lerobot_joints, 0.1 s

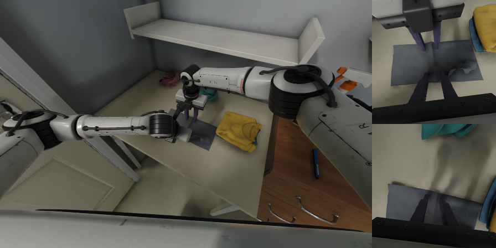R joints 89 -4 -113 48 -80 71 -107, 577 -1 814, 9 -3 -100, -35 -94 0, 33. L joints 66 30 -90 114 37 -75 68, 477 36 818, 49 -18 -85, -36 -93 0, 33. Torso joints 348. Base. Head 3 52. Camera 144 4 1311, 62 3 -78, 5 -100 0
{"right_j1.pos": 88.7, "right_j2.pos": -3.9, "right_j3.pos": -112.9, "right_j4.pos": 48.3, "right_j5.pos": -80.4, "right_j6.pos": 70.6, "right_j7.pos": -107.5, "right_grip.pos": 26, "left_j1.pos": 65.8, "left_j2.pos": 30.1, "left_j3.pos": -89.5, "left_j4.pos": 113.9, "left_j5.pos": 37.4, "left_j6.pos": -74.8, "left_j7.pos": 67.8, "left_grip.pos": 25, "t1.pos": 347.8, "forward.pos": 0.0, "left.pos": 0.0, "turn_left.pos": 0.0, "pan.pos": 3.0, "tilt.pos": 51.5}

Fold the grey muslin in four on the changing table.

{"right_j1.pos": 88.5, "right_j2.pos": -3.8, "right_j3.pos": -113.1, "right_j4.pos": 48.5, "right_j5.pos": -80.5, "right_j6.pos": 70.2, "right_j7.pos": -107.4, "right_grip.pos": 22, "left_j1.pos": 65.7, "left_j2.pos": 30.0, "left_j3.pos": -89.5, "left_j4.pos": 113.5, "left_j5.pos": 37.9, "left_j6.pos": -74.5, "left_j7.pos": 67.5, "left_grip.pos": 23, "t1.pos": 347.3, "forward.pos": 0.0, "left.pos": 0.0, "turn_left.pos": 0.0, "pan.pos": 3.1, "tilt.pos": 51.4}
